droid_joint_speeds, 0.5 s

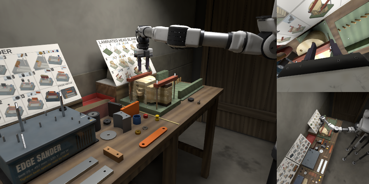R joints -35 96 91 65 85 92 -16, 882 28 996, 0 1 -100, -25 -97 0, 46. Torso joints 687. Base. Camera 115 919 1248, 64 -70 -33, -74 -67 -2

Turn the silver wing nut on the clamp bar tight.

[-0.26, 0.02, -0.02, 0.43, -0.02, -0.01, -0.13, 0.58, 0.000, 0.000, 0.000, 0.000]
